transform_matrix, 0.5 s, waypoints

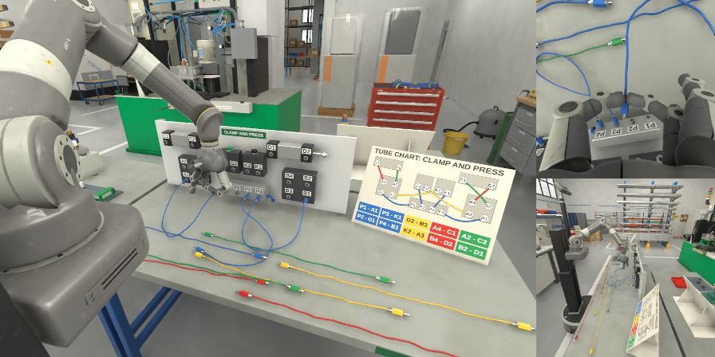R 607 -10 914, 0 1 -100, 42 91 1, 1, tips 0 -13 158, 30 94 176, 0 11 160, -30 95 176. Base. Camera -166 -378 1392, 87 19 -45, 21 -98 -2
matrix: -0.910 0.415 0.002 0.607 0.415 0.910 0.008 -0.010 0.002 0.008 -1.000 0.914; gripper: 0.001; thumb: 0.000 -0.013 0.158; index: 0.030 0.094 0.176; middle: 0.000 0.011 0.160; ring: -0.030 0.095 0.176
base: 0.000 0.000 0.000

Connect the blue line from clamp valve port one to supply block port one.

matrix: -0.991 0.135 -0.001 0.668 0.135 0.991 -0.005 0.020 0.001 -0.005 -1.000 0.867; gripper: 0.000; thumb: 0.000 -0.001 0.150; index: 0.030 0.095 0.176; middle: 0.000 -0.012 0.144; ring: -0.030 0.096 0.176
base: 0.000 0.000 -0.001
